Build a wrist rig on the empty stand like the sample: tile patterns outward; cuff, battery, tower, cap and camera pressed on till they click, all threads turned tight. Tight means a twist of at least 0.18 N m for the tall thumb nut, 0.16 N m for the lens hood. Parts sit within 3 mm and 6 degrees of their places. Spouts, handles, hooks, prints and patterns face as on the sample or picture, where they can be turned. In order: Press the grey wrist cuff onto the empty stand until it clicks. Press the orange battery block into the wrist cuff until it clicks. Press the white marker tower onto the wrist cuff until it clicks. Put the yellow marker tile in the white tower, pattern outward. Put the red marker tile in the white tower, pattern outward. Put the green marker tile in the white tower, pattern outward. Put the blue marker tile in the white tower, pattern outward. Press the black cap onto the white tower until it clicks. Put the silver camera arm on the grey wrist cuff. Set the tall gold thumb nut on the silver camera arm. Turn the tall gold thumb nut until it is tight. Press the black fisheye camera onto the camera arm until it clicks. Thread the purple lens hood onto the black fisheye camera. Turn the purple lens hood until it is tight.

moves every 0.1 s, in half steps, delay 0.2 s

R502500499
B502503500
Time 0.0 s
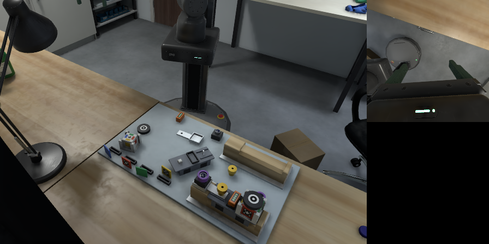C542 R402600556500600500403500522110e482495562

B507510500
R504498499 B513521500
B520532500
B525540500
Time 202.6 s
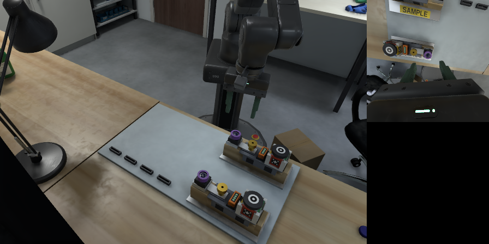C542 R542621395500600500406500534060e560506466

R501498502
hold
hold
hold
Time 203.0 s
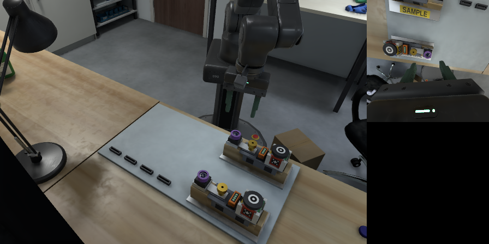C542 R542621395500600500406500534060e560506466

hold
hold
hold
hold
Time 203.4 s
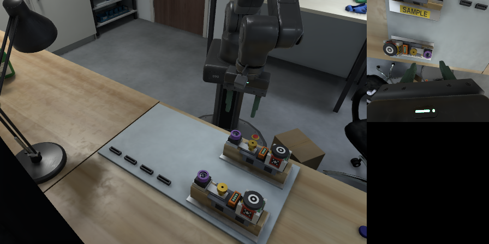C542 R542621395500600500406500534060e560506466

done
